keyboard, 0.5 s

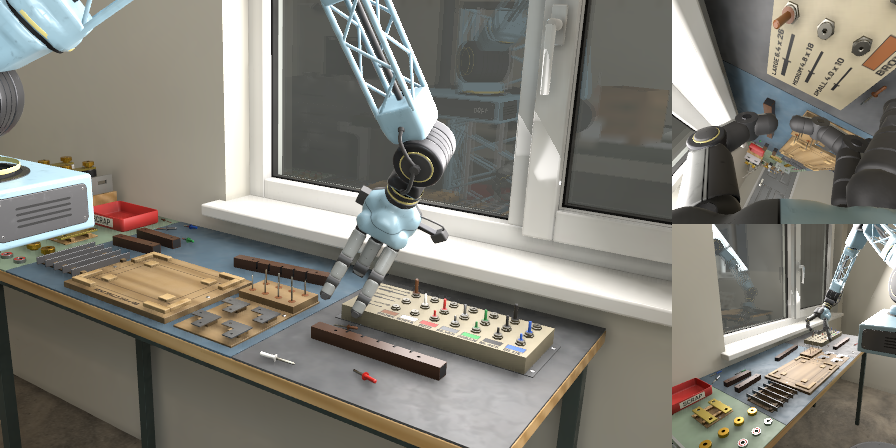R 66 415 1217, -28 82 51, -39 39 -84, 14, tips 0 -20 158, 30 125 157, 0 17 160, -30 123 158. Camera 509, 1 27 96, 100 -2 0

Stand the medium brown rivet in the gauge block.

> a7 r18 s11 i8 l4 x1
